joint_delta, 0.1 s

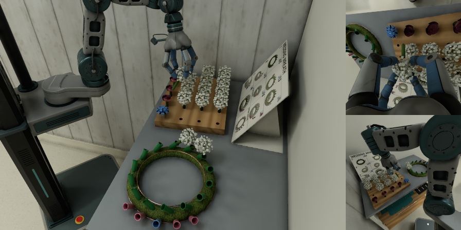R joints 32 -19 6 100 51 62 -56, 491 -310 210, -5 -36 -93, 100 -8 -2, 45, tips 0 -32 157, 34 0 157, 0 32 158, -32 0 157. Torso joints 584. Base. Camera -19 -1117 796, 38 66 -65, 86 -51 -2

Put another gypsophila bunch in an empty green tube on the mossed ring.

R523527547480556474399485t500516494i477500490m500476489r521500491 B500500500
